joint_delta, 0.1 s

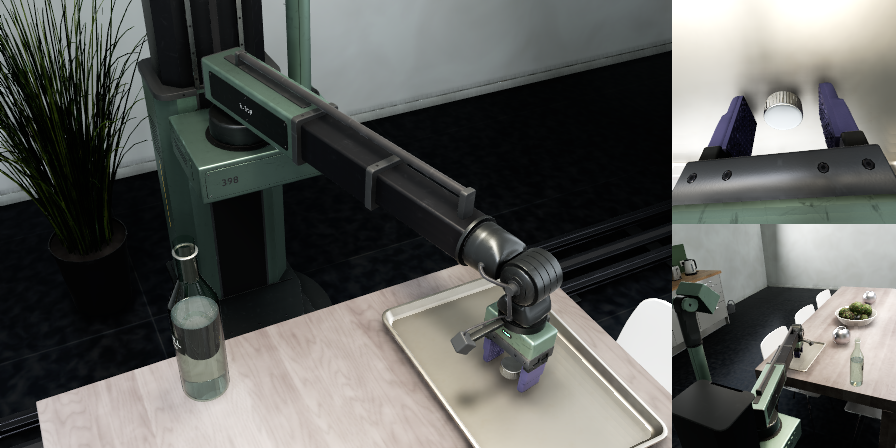R joints -14 172 172 0 -90 -86, 775 176 17, 0 0 -100, -99 -17 0, 62. Torso joints 480. Camera 1330 -391 867, -71 34 -61, 43 90 1

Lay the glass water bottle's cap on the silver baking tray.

T510
